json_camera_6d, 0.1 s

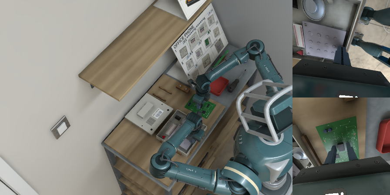R 302 39 1895, 7 56 82, 57 -70 43, 32. L 236 220 1749, 7 56 83, 80 46 -38, 3. Base. Camera 1639, -8 -56 -82
{"right": {"position": [0.302, 0.039, 1.895], "rotation": [-0.816, -0.442, 0.372, 0.573, -0.699, 0.428], "gripper": 0.032}, "left": {"position": [0.236, 0.220, 1.749], "rotation": [0.594, -0.689, 0.414, 0.801, 0.461, -0.381], "gripper": 0.003}, "base": [0.000, 0.000, 0.000]}

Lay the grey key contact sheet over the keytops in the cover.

{"right": {"position": [0.302, 0.039, 1.895], "rotation": [-0.816, -0.439, 0.377, 0.574, -0.695, 0.433], "gripper": 0.009}, "left": {"position": [0.236, 0.220, 1.748], "rotation": [0.595, -0.689, 0.414, 0.801, 0.462, -0.381], "gripper": 0.013}, "base": [0.000, 0.000, 0.000]}
